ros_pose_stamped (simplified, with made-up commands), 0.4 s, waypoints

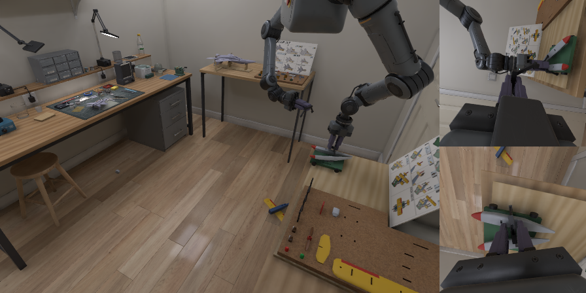R 220 -14 894, -10 -5 -99, 99 -6 -10, 22. L 96 117 1035, 65 -76 0, 0 0 -100, 9. Base. Camera -253 -1047 1534, -6 84 -55, 100 8 1
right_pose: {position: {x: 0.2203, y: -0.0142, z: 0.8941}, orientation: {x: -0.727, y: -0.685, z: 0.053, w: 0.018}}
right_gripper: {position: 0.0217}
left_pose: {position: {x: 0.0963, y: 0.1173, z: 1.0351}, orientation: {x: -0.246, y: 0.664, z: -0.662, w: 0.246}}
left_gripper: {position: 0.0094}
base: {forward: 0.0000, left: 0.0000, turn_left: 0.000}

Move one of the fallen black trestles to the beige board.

right_pose: {position: {x: 0.2201, y: -0.0153, z: 0.8899}, orientation: {x: -0.727, y: -0.684, z: 0.053, w: 0.018}}
right_gripper: {position: 0.0000}
left_pose: {position: {x: 0.0964, y: 0.1173, z: 1.0352}, orientation: {x: -0.246, y: 0.664, z: -0.662, w: 0.246}}
left_gripper: {position: 0.0000}
